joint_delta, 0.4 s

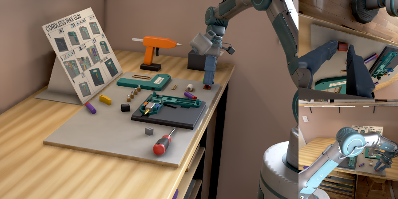R joints 56 45 73 11 77 -58, 404 -474 43, 1 32 -95, 3 95 32, 30. Torso joints 116. Base. Camera 201 1349 628, 22 -91 -35, -97 -25 5

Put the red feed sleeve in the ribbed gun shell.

R500501501500497499488 B500500500
